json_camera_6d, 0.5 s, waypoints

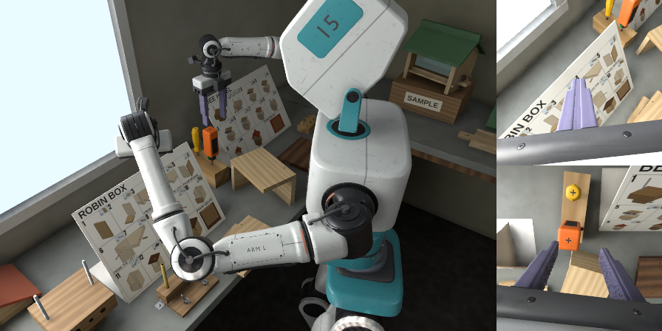R -118 -168 1403, 1 80 61, 72 -43 55, 67. L -266 -14 1095, -11 26 96, 98 -13 15, 0. Base. Camera 985, -1 -79 -61
{"right": {"position": [-0.118, -0.168, 1.403], "rotation": [-0.694, -0.431, 0.577, 0.720, -0.425, 0.548], "gripper": 0.067}, "left": {"position": [-0.266, -0.014, 1.095], "rotation": [-0.164, -0.957, 0.240, 0.980, -0.130, 0.150], "gripper": 0.000}, "base": [0.000, 0.000, 0.000]}

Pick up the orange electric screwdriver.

{"right": {"position": [-0.116, -0.169, 1.404], "rotation": [-0.694, -0.434, 0.575, 0.720, -0.422, 0.551], "gripper": 0.067}, "left": {"position": [-0.265, -0.016, 1.097], "rotation": [-0.163, -0.957, 0.241, 0.980, -0.129, 0.152], "gripper": 0.000}, "base": [0.006, 0.000, 0.020]}
